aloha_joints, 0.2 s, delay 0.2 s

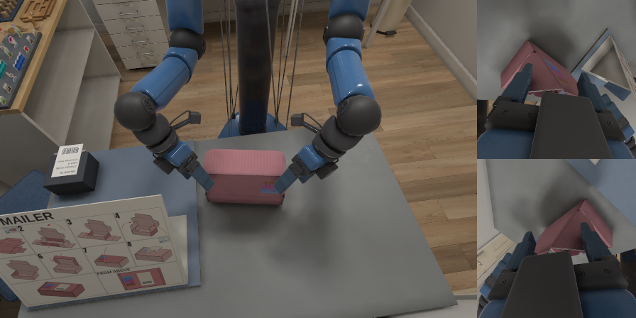R joints 17 14 96 27 -100 36, 556 -259 194, 27 38 -88, -65 -60 -46, 80. L joints -16 26 78 23 -89 45, 596 -26 194, 13 -45 -88, 41 -79 46, 80. Torso joints 796. Base. Camera 845 -177 761, -50 4 -86, 12 99 -2
[-0.284, 0.450, 1.370, 0.406, -1.549, 0.783, 0.85, 0.301, 0.246, 1.677, 0.469, -1.742, 0.624, 0.85, 0.796, 0.000, 0.000, 0.000]

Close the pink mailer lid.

[-0.348, 0.395, 1.452, 0.364, -1.520, 0.774, 0.85, 0.237, 0.175, 1.770, 0.436, -1.698, 0.604, 0.85, 0.796, 0.000, 0.000, 0.000]
